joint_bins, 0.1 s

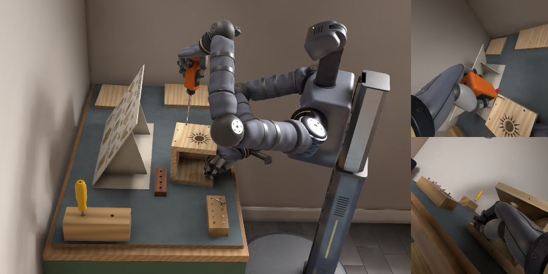R joints 68 -1 -106 112 -24 -60 94, 351 268 39, 41 63 -66, 35 56 75, 0, tips 14 52 121, 22 57 126, 3 55 126, -12 50 122, -28 49 109. L joints 114 47 -63 104 92 -98 35, 476 181 364, 5 2 -100, -92 39 -4, 36, tips 16 -19 124, 25 -70 125, 7 -70 125, -10 -43 56, -22 -42 51. Torso joints 621. Base. Camera 60 1582 1093, 20 -81 -55, -95 -29 8

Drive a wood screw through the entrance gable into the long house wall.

128 128 128 128 128 128 128 0 128 128 128 128 128 128 128 128 128 128 128 128 128 128 128 127 129 128 130 127 129 128 56 128 128 128 128 128 128 128 128 128 128 128 128 128 128 128 128 128 128 128
